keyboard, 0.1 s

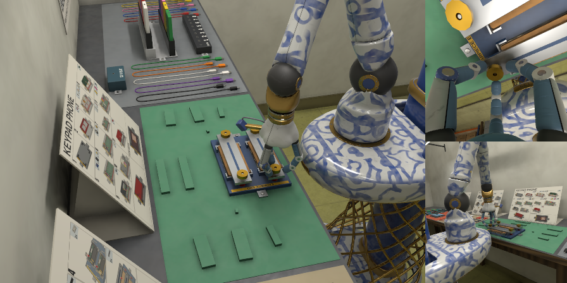R 152 715 809, 1 100 1, 69 -1 72, 35, tips 0 -25 146, 22 13 146, -22 13 146. Base. Camera 768, -1 62 79, 100 1 0

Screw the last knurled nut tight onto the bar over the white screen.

-
